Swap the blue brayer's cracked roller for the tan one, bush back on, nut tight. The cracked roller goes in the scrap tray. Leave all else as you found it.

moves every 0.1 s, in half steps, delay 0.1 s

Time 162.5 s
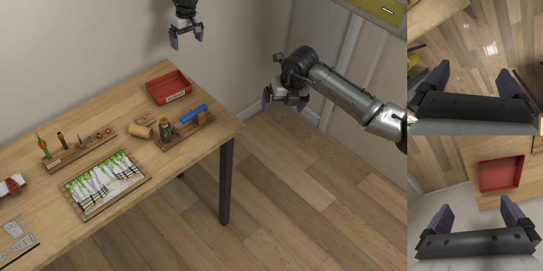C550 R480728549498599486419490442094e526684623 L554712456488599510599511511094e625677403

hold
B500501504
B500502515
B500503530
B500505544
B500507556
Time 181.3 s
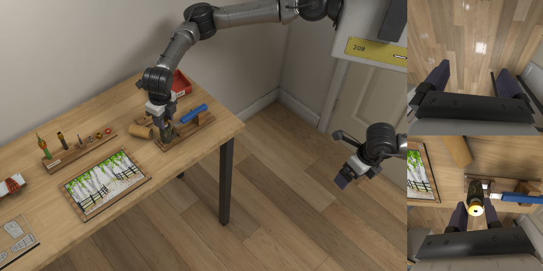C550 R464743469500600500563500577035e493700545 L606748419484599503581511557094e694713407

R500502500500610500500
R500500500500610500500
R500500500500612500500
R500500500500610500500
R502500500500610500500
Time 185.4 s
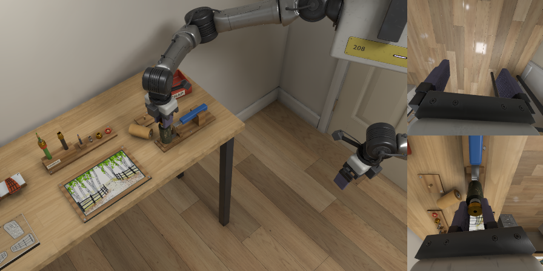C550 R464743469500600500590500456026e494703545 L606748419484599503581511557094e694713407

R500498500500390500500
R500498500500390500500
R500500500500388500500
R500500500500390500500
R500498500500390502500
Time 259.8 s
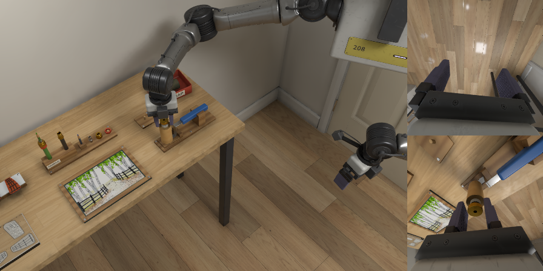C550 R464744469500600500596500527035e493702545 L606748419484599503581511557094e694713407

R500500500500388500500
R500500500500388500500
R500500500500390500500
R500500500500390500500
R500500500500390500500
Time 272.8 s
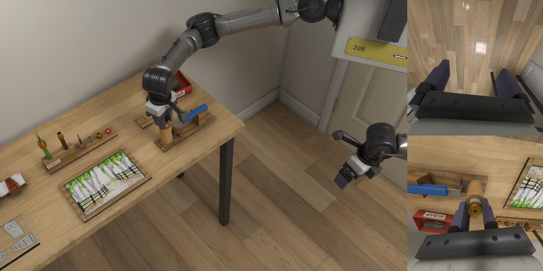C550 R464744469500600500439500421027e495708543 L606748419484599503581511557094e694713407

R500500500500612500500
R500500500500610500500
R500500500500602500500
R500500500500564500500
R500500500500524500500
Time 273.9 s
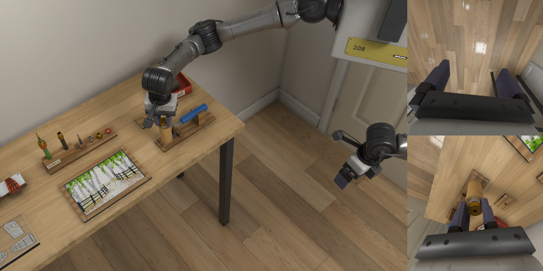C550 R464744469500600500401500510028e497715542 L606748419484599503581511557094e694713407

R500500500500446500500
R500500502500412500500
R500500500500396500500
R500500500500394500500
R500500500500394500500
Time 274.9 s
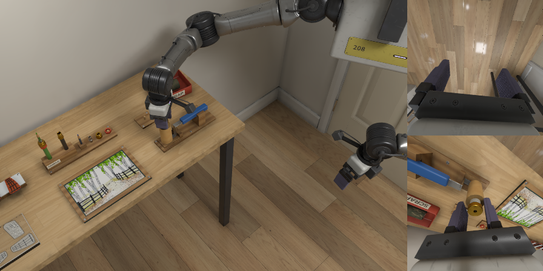C550 R464744469500600500493500400035e495707544 L606748419484599503581511557094e694713407

R500500500500394500500
R500500500500392500500
R500500500500392500500
R500500500500392500500
R500500500500392500500
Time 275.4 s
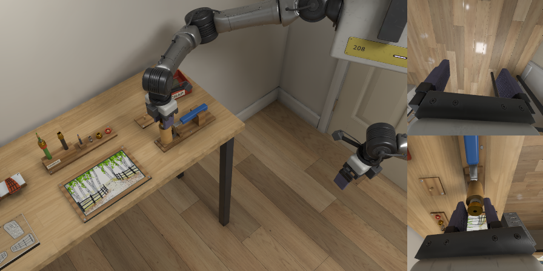C550 R464744469500600500581500441035e494704545 L606748419484599503581511557094e694713407

R500500500500394500500
R500498500500394500500
R500500500500392500500
R500500500500392500500
R500500500500400500500
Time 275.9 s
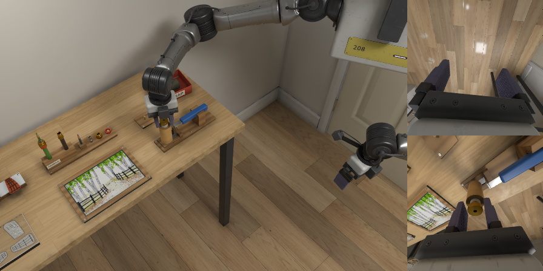C550 R464744469500600500593500537035e493702545 L606748419484599503581511557094e694713407

R500500500500438500500
R500500500500478500500
hold
hold
R500500500500502500465
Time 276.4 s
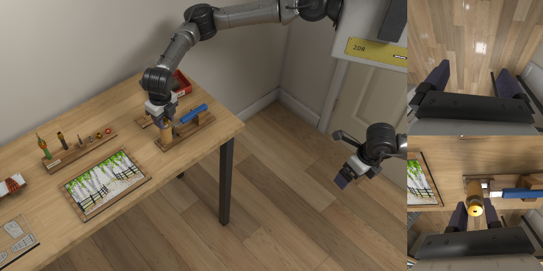C550 R464744469500600500565500576035e493701545 L606748419484599503581511557094e694713407

R500500500500504500500
R500500500500508500500
R500500500500518500500
R500500500500550500500
R500500500500582500500
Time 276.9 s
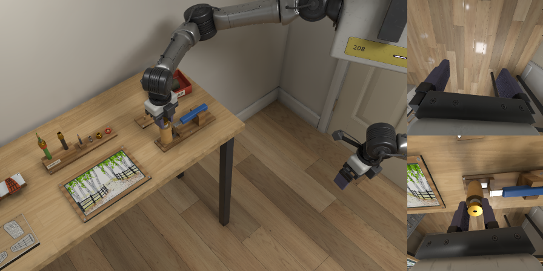C550 R464744469500600500574500567027e493702545 L606748419484599503581511557094e694713407

R500500500500596500500
R500500500500598500500
R500500500500598500500
R500500500500598500500e500500500
R500500500500598500500
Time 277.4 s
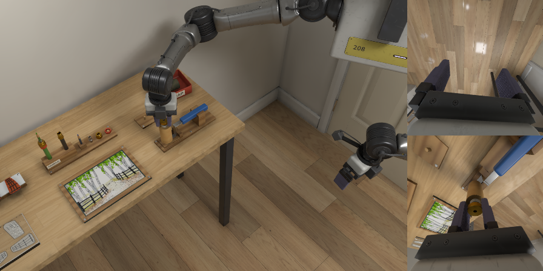C550 R464744469500600500600500494027e494703545 L606748419484599503581511557094e694713407

R500500500500598500500
R500500500500598500500
R500500500500598500500
R500500500500586500500
R500500500500572500500
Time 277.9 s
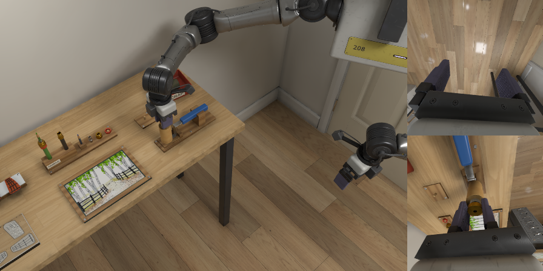C550 R464744469500600500555500417027e494705545 L606748419484599503581511557094e694713407

R500500500500562500500
R500500500500556500500
R500500500500550500500
R500500500500542500500
R500500500500526500500
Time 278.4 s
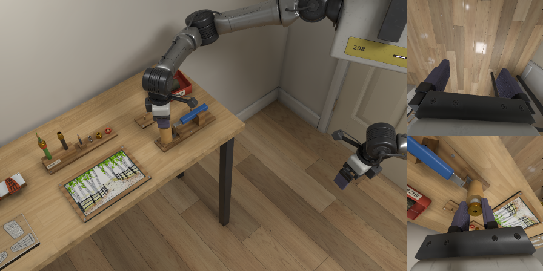C550 R464744469500600500503500400027e495706544 L606748419484599503581511557094e694713407

hold
hold
R500500500500522500500
R500500500500542500500
R500500500500550500500
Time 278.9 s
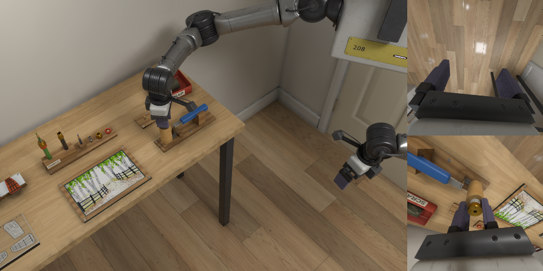C550 R464744469500600500486500401027e495707544 L606748419484599503581511557094e694713407

R500500500500550500500
R500500498500550500500
R500500498500548500500
R500500500500532500500
hold
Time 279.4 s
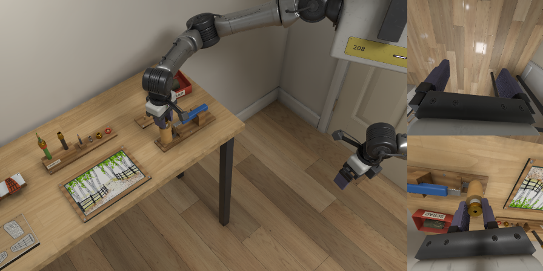C550 R464744469500600500444500417027e495709543 L606748419484599503581511557094e694713407

hold
R500500500500502500533
hold
hold
hold
hold
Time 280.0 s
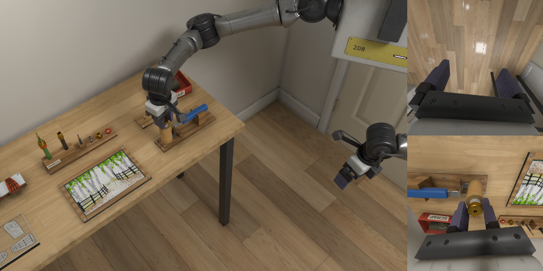C550 R464744469500600500440500420035e495709543 L606748419484599503581511557094e694713407

R500500500500500500500
hold
hold
R500496500
R500478500
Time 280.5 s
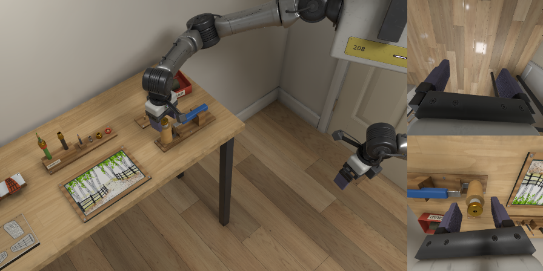C550 R464744469500600500440500420060e495709543 L606748419484599503581511557094e694713407

R500460500496500503500
R498452498482500515500
R498456500467500525500e494448570
R501470504469500523500e494434572
R503482504478500515500e498440555
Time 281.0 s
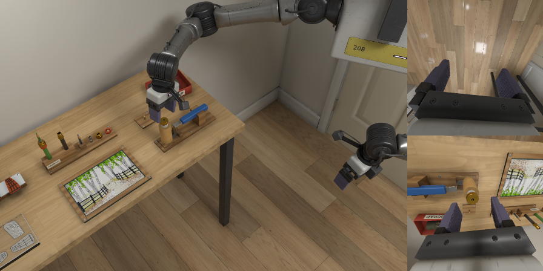C550 R464734469487598484441480421060e494703551 L606748419484599503581511557094e694713407

R502488500484500512500e500448542
R504490499484500512500e503466534
R504490501483500510500
R505490503483500510500
R507488507475498520500
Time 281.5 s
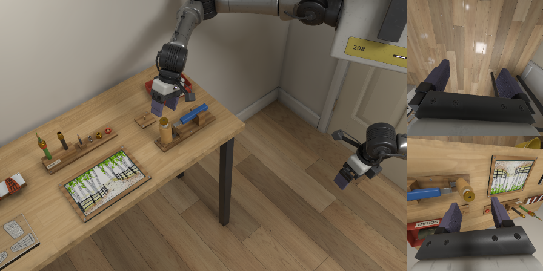C550 R464730469476592469445461426060e495692562 L606748419484599503581511557094e694713407

R512484514462500532500
R516484524456502535500e574640550
R516486524458500532500
R513490520467500525500
R510492515476500518500
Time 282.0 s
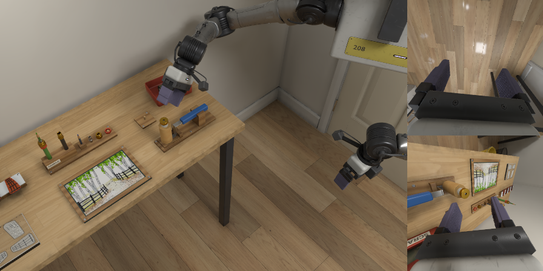C550 R468726474454567441461426446060e510722573 L606748419484599503581511557094e694713407

R505496509487500510500
R503500504
hold
hold
hold
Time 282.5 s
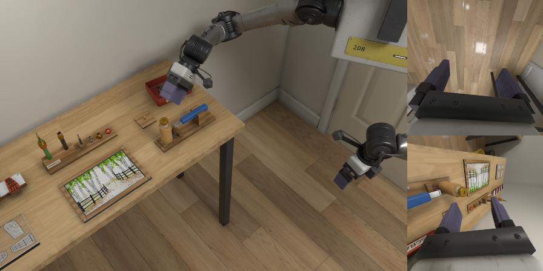C550 R469725476450559436466419452060e517729577 L606748418484599503581511557094e694713407

hold
hold
hold
hold
hold
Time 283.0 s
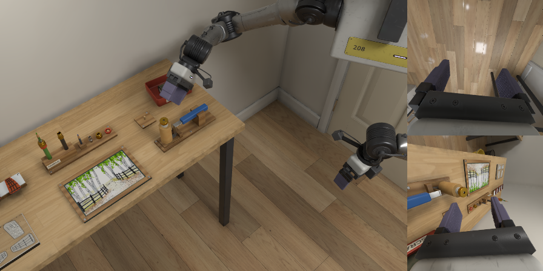C550 R469726476450559436465419452060e517729577 L606748419484599503581511557094e694713407

hold
hold
hold
hold
hold
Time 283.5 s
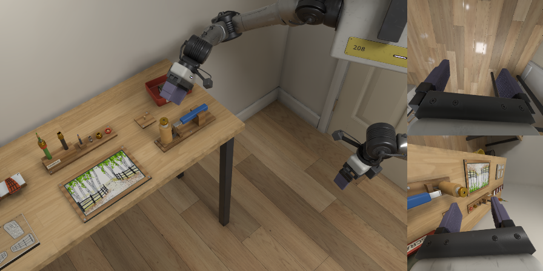C550 R469726476450559436465419452060e517729577 L606748419484599503581511557094e694713407

done
